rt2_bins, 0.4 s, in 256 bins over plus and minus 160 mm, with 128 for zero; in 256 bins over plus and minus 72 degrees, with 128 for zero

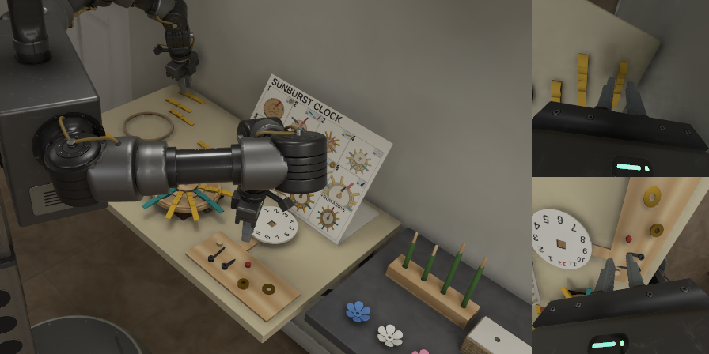R 452 -199 97, 0 0 -100, -64 -77 0, 21. L 579 555 36, 18 10 -98, 86 48 20, 21. Base. Camera -76 -1122 1138, 40 66 -63, 89 -44 10

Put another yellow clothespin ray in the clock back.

0 128 128 128 128 128 128 206 128 128 128 128 128 128 206 128 128 128
